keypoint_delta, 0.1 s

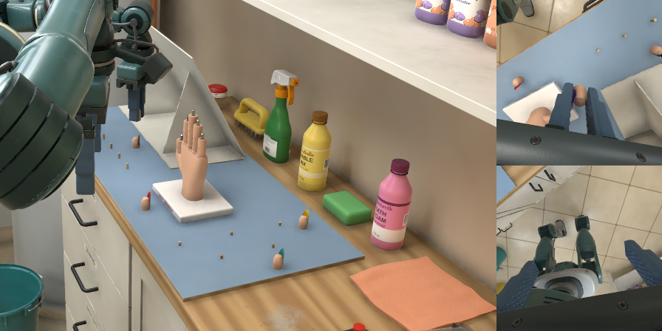R -168 386 806, 0 100 0, 12 0 -99, 110. L -199 572 1452, 0 100 1, 25 -1 97, 18. Base. Camera 735, 3 42 91, 100 -7 0

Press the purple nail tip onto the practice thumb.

L533478484501500481500500519 B500500500
